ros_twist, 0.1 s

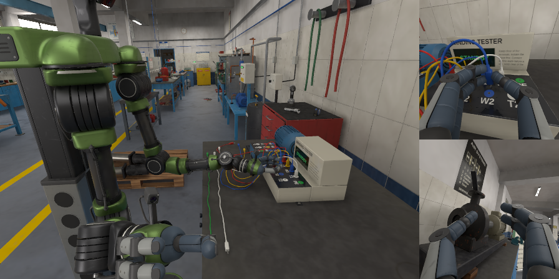R 339 -610 1340, 43 -69 58, -90 -35 26, 40, tips 0 -29 145, 12 28 147, -12 28 146. L 711 84 1071, 99 14 -1, 14 -98 -14, 6, tips 0 12 144, 12 -12 146, -12 -10 147. Base. Camera 364 -784 1531, 4 94 -35, 100 -5 -3

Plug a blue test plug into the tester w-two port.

right_twist: {linear: {x: 0.000, y: 0.000, z: 0.000}, angular: {x: 0.00, y: 0.00, z: 0.00}}
right_gripper: {position: 0.041}
right_thumb: {thumb_x: 0.000, thumb_y: 0.000, thumb_z: 0.000}
right_index: {index_x: 0.000, index_y: 0.000, index_z: 0.000}
right_middle: {middle_x: 0.000, middle_y: 0.000, middle_z: 0.000}
left_twist: {linear: {x: 0.011, y: 0.002, z: -0.012}, angular: {x: 0.04, y: 0.04, z: 0.03}}
left_gripper: {position: 0.000}
left_thumb: {thumb_x: 0.000, thumb_y: 0.017, thumb_z: 0.011}
left_index: {index_x: 0.000, index_y: -0.020, index_z: 0.015}
left_middle: {middle_x: 0.000, middle_y: -0.010, middle_z: 0.010}
cmd_vel: {linear: {x: 0.000, y: 0.000}, angular: {z: 0.00}}
